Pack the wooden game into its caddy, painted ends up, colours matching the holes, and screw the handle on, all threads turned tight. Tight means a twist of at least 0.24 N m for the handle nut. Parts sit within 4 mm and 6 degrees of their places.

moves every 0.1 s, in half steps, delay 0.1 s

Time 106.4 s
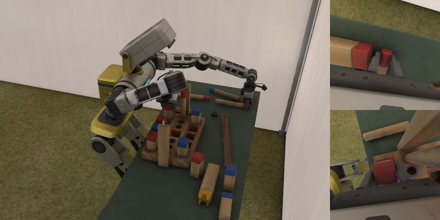C535 R502766633511592536595500469052e507677554 L620789669500600500468500405027e550716680

R503408493498500500500 L488422492498506502500
R508386488 L473414479496514509500
R512386479 L451416457489526516500
R516400468498500502500 L427422439484538524500
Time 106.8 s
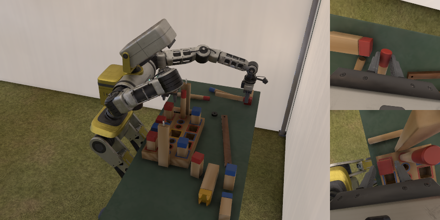C535 R504744631512593535595500469052e499670542 L616771666496600498461496408027e549703687

R527438450495500503500 L417426431480544524500
R539478431492500502503 L414424427478546525500e490462510
R551506408492500502500 L414424427476546525500e491468504
R560522390491500504504 L414424427474546524500e492474502
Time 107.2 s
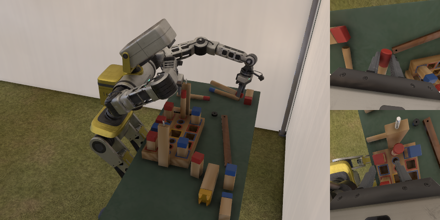C535 R511733619510594532595500469055e494673528 L598754651476596488435475428027e546695691

R563526385489500504500 L414422427470544522500
R563526385488500502505 L414422427467542521500
R563526385488500502500 L414422427465540519500
R564528383488500502505e471530459 L414422426463540520500
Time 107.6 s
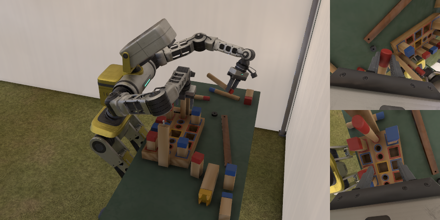C535 R525738593508597525595500469064e488683514 L579737635457587478422451461027e545691691

R564526383488500502500e475524468 L414420427461538518500
R562524383488500502500e483524475 L416420427458536516500
R563526385488500502500e490524482 L416418427456534515500
R565526385488500502500e496522489 L416420427456534515500
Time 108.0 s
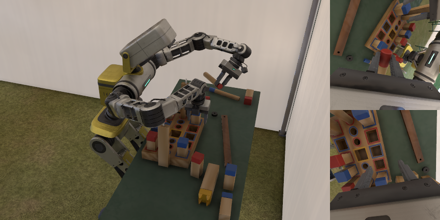C535 R538744567505598517595501469069e484689507 L560720619439573468423436501027e546690689

R564526383488500502500e503520495 L416420429456530513500
R564524383490500502500e510520500 L418420427454528513500
R565524385488500502500e520518508 L416422427449526512500
R565524385488500502500e526516515 L416434427447524511500
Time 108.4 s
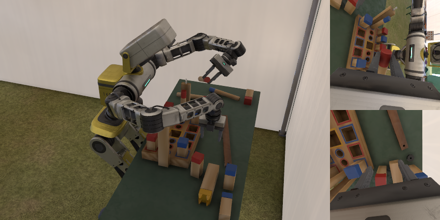C535 R552750542502600510595501469069e486694507 L541702603425554462434437541027e547690683

R564524389488500500500 L418468429447520511500
R561524396488500500500 L421506430449518510500e515546473
R549522419490500502500 L423542432449516510500e515564474
R534518444 L425566433449512508500
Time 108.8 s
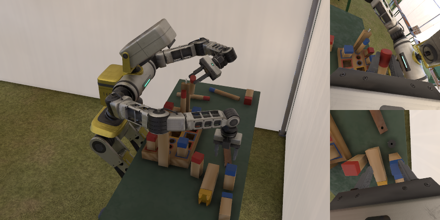C535 R565755518500600502595501469069e494698513 L523698587416532457447456572027e550700677

R519510472496500499500 L428576435449508508500
L428578435450506506500
L431576440452504506500
R502500502 L440574447458502504500
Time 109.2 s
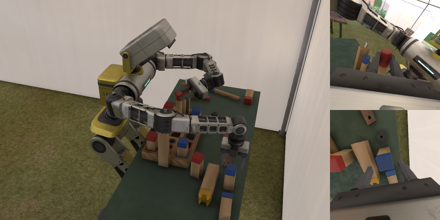C535 R568757512499600500595501469069e497700515 L509712574412513455453481586027e551716670

L460566463472500504500
L480552482486500503500e489542486
L495530495e495516497
L500510498
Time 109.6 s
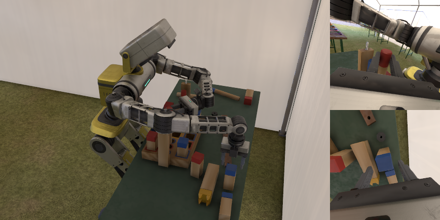C535 R568757513500600500595500469069e497700515 L500725566411500455455500589027e548732663

hold
hold
hold
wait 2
R498500500
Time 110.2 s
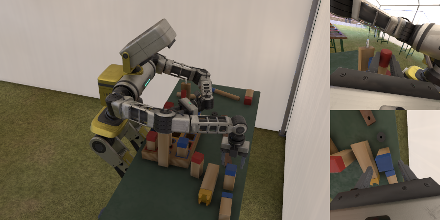C535 R568757513500600500595500469069e497700515 L499727566411500455455500589027e548733663

hold
hold
hold
R500512500 L500506502498500498500
R500526500500500498500 L503512504
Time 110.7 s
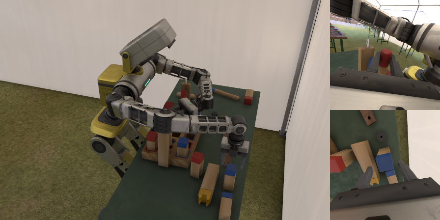C535 R568757513500600500595500469069e496700515 L499727566411500455455500589027e548733663

R500538500 L502518502
R500540500 L500522500
R500540500 L500532500
R500536500 L500540500
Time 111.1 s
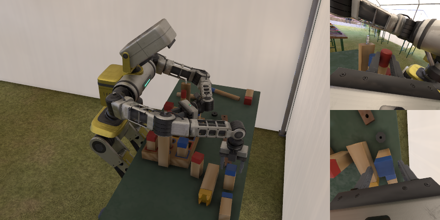C535 R568765513500600500595499469069e496704514 L500731566411500455455501589027e547736663

R500528500 L500538500
R500518500500500500463 L500530500500500500513
R500510500 L500516500
hold
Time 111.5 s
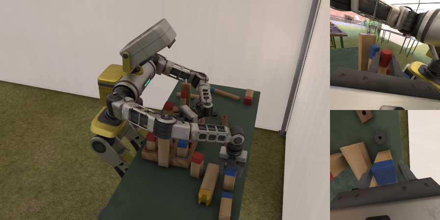C535 R568771513500600500595500469045e497706514 L500739566411500455455501589040e545740664

hold
R500498502 L500496500
R499484504500498500500 L500474500
R498464509500496500500 L504450501502500500500
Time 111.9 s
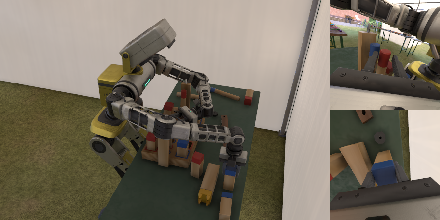C535 R568771513500600500595500469045e496705514 L500738566411500455455501589040e546739664

R491450516500490500500 L514448507512502500500
R485448526500484500500 L531460514525502501500e518444507
R479444539500476500500 L558486527544504504500e517436515
R473444550500470500500 L582512541564504504503
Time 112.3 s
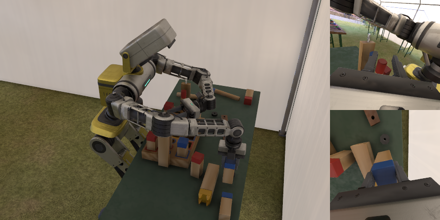C535 R566760517501600499598499479045e493699512 L505728569410505456456488589040e549727665

R467458562500464500500 L590524553578502503500
R463474571502458502500 L590526562584498500505
R462484573502454502500 L583528567585494497500
R460490575500454502500e489484498 L575530571587488495504e503436514
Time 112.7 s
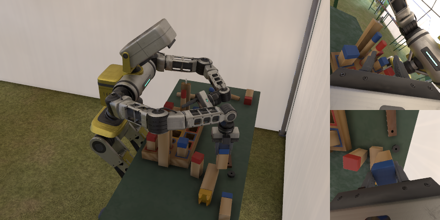C535 R558752532501600500600499508045e489695509 L525733581410528466456439566046e551713669

R460494575500454500500 L566530575586484493500e497440517
R460496577500454500500 L557528580584480489500e496444519
R458498576500454502500 L548528586581476486500e493446528
R458498578500452502500 L538528590580472484500e491450535
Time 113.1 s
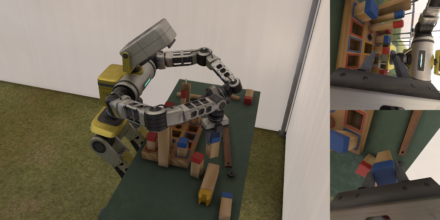C535 R549751549500600500590500543045e489692510 L539740598416551480447416510050e550700674

R460498577500452500500 L529526594578466480500e486444542
R460498577500454500500 L522528598575464479503
R458498578502454502500 L512536602573460475500
R458498576502454502500 L503548606568458472500
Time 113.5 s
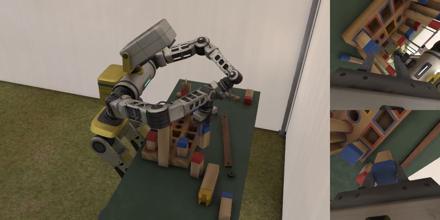C535 R541751564500600499572500569045e491691512 L544745617427568493441432456053e548692681

R461500571500458500500 L496566601560460474500e482494565
R466502564500462500500 L491584589550462474500e490526563
R472508555500468502500 L487592580542464475500e492548563
R478514543500474502500 L484588573536468476500e491552557
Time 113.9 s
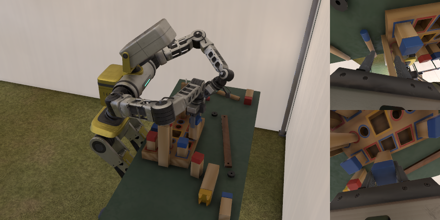C535 R532751579500600500546500589045e496690518 L543759639442581507452473416053e544690695

R485518529500482500500 L487570558527476482500e491544545
R491520518502488500500 L491546538518482486500e492530530
R496514509 L496524519
hold
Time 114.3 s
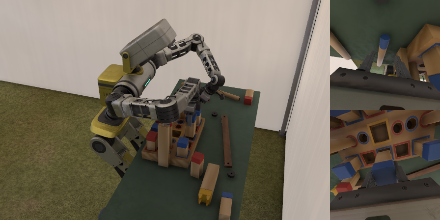C535 R529755587500600500531500595045e499692521 L540775652452586515468498405053e541699705

L498500500502500500500
hold
hold
R500504498498500498500 L502512500
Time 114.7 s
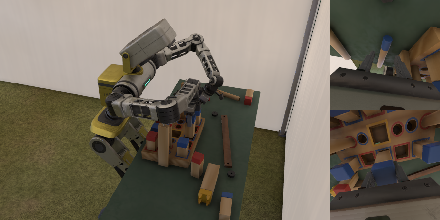C535 R529756587500600500531500595045e500692521 L540776653452587515469500405053e541700706

R500510498 L502524500
R500516498500500498500 L502530502
R500522500 L502532502
R498532500 L500534500
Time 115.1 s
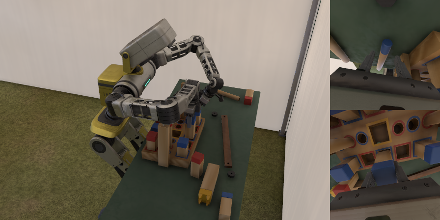C535 R529758587501600499531500595045e500693521 L541780653452587516469500405053e542702705

R498540500 L500530500
R500538500 L500524500
R500528500498500500511 L500516500500502500462
R500514500
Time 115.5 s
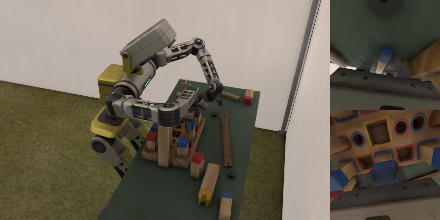C535 R528766587501600500531500595045e501697521 L541787653452587515469500405053e543705703

R500504500500500500500
L500500500
R500496500 L500496500
R500472500e494478499 L500472498498500500500
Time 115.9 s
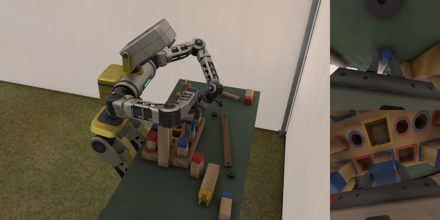C535 R529768587501600499531500595056e502698522 L541788653452586516468500405027e544705703

R500444498 L499440496496502501500
R502428491498504500500 L494406491495506503500
R506428478496510501500 L491384485491510506500
R516452448492522502500 L490374482489514508500e485452507
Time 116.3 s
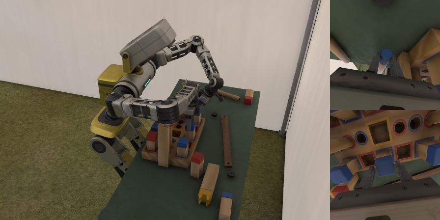C535 R529757586501600499532501595056e499692521 L540775652452587514467497406027e541701706

R528480417488536502500 L490370480487514509500e486450501
R535500391484546501500 L489370478487514507500e485454499
R538506376482552500500 L490370480487514507500e489458494
R542508371481554498500 L489370478485516509500e491460487
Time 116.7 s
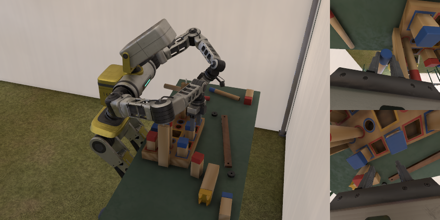C535 R534751569499600490555509583056e494689516 L538747647450586511457486411027e538690707

R542510371479554496503 L486374472482520510500e494460481
R542512371476554493500 L480390459472528512500e499468474
R542514373478554490500 L473408444462538514500
R540526376478552490500 L465438429450546514500
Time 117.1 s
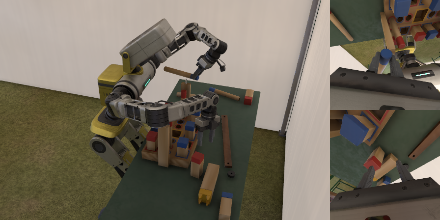C535 R543753540495597477584517552059e489690511 L535719641446584506445470422027e536682703

R541538378477550488500 L459466416438552516500
R542546382477548486500 L456480413432556516500
R540552384476546484500 L458486411431554512500
R538552386476544484500 L458490411428552506500e524526456
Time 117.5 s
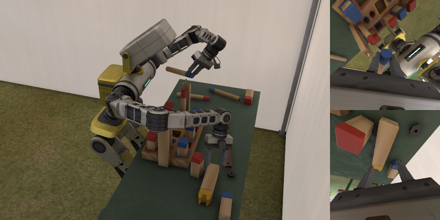C535 R552760513490593464598515512059e491695511 L526709624437577493427438470027e541684695

R538548393478540484500 L458494411425550505500e524530454
R530536416483532485500 L458504411425548501500e525544454
R521526443487522488500 L458520411424546499500e525554452
R513514473493510493500 L458538411422544495500
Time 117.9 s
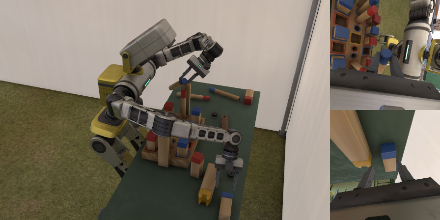C535 R560771489487587453597502478059e498705515 L515709601429566477432441544027e548694681

L458552411421540491500
L461558418425534491500
L467558427433528489500
R502500500 L478556449455518491500
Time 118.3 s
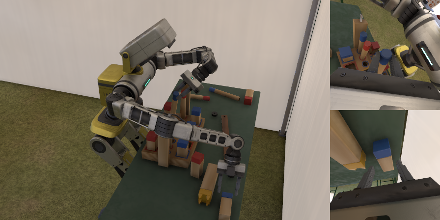C535 R561772487487587452597500475059e498706516 L507718585424555465447478582027e551707673

L487548474476510495500
L496530491
L500512498
hold
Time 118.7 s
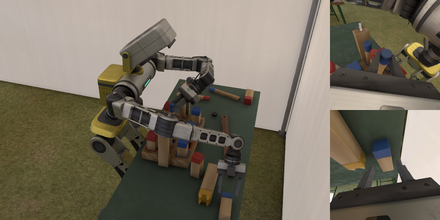C535 R561772486488587452597500475059e498706516 L504727577423550461455500589027e551717669

hold
R500516502 L500504502
R500530502 L500512502498500500500
R500540500 L502518502
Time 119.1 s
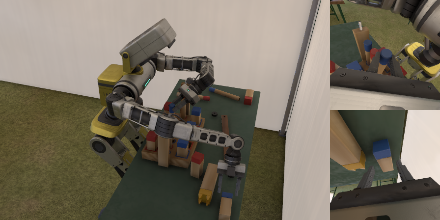C535 R561774487488587452597500475059e499708516 L504728578423550461455500589027e551718669

R500544500 L500524500500500500500e499506506
R500546500 L500534500
R498542500 L500540500
R500532500 L500536500
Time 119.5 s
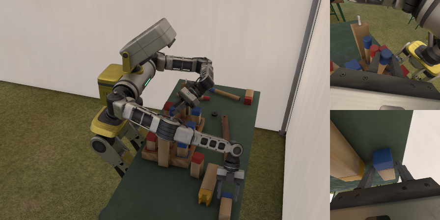C535 R561784487488587452597500475059e500713518 L504735578423550460455501589027e550721670

R500520500498500498473 L500528500500500500513
R500510500 L500516500
hold
hold
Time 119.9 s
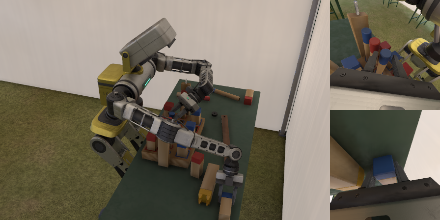C535 R561787487488586451597499475045e501714518 L504740578423550460455501589040e550723671

R500500500500498502500 L502496502
R499480506 L505474503502500500500
R500456518503496505500 L510452508506500499500
R502440551509492515500 L528454527513500495500
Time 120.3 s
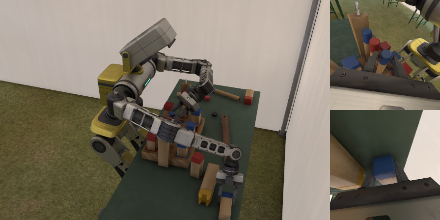C535 R561784488488586451597501477045e500712518 L505736578423550461455499589040e551720671

R503438585513486524500 L553472549523500491500
R501440608516480531500 L575502569534500487500
R495444615521478535500 L587528580542500484504
R489446620523478534500 L595540587543498481500
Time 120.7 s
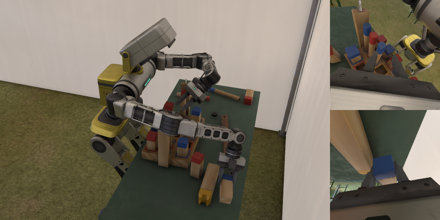C535 R561771507476588459597521490045e505706525 L518733590427563472454485587040e551712677

R486446621525478534500 L597542589543498479507e496468529
R479444618529476533500 L597542589540496476500e495466525
R473444618531476533500e517472545 L599542588540496476504
R466442617533476530500e515458546 L600542590542494473500
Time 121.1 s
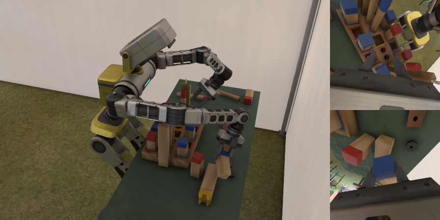C535 R557760533460587471588545514045e510701535 L539741610439579493447467578052e550705682

R462442616535476530500e509458543 L600542590539494472504e496474511
R455442613536478529500e506460538 L599540588537494470500e491460504
R449442610538478527500e499452537 L602540590537492470500e492452500
R442440607540478525500e494448530 L602538590536492468500e493468497
